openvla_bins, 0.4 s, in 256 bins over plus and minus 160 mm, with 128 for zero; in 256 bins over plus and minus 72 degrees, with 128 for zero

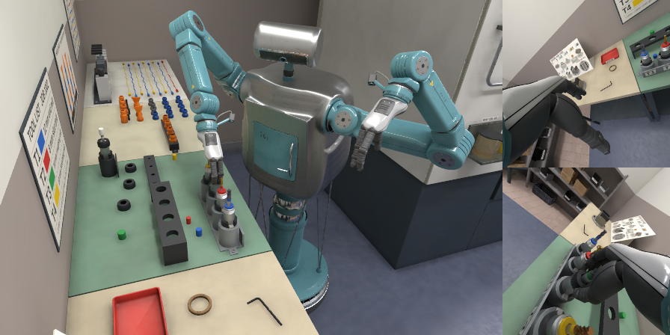R -110 26 1126, -3 85 52, 21 52 -83, 34, tips 14 22 124, 24 72 126, 6 71 125. L 280 -32 881, -4 85 52, 65 -38 66, 96, tips 15 12 123, 21 -106 124, 4 -106 125. Base. Camera 1604, 4 -85 -52

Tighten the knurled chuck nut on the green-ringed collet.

128 129 129 127 150 142 50 129 128 128 128 128 128 128 128 128 128 128 128 128 128 128 255 128 128 128 128 128 128 128 128 128 128 128 128
